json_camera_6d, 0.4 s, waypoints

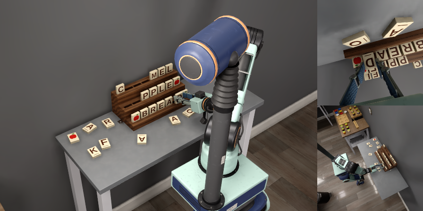R 109 -40 1933, -57 -19 80, -79 37 -48, 39. Base. Camera 1245, 0 -78 -62
{"arm": {"position": [0.109, -0.040, 1.933], "rotation": [0.206, 0.908, 0.364, -0.794, 0.373, -0.481], "gripper": 0.039}, "base": [0.000, 0.000, 0.000]}

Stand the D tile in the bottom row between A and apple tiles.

{"arm": {"position": [0.109, -0.037, 1.935], "rotation": [0.206, 0.909, 0.363, -0.794, 0.372, -0.481], "gripper": 0.030}, "base": [0.000, 0.000, 0.000]}
